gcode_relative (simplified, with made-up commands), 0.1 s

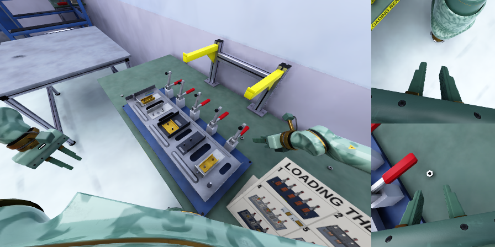R 483 -273 92, 47 32 -82, 44 -89 -10, 36. L 222 433 159, -7 -35 -93, -99 17 0, 24. Base. Head 10 52. Camera 133 13 588, 61 11 -79, 17 -98 0

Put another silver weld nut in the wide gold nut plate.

T1 G91 G1 X6.5 Y6.7 Z-9.8 A-0.4 B-1.8 C2.1 S35.6
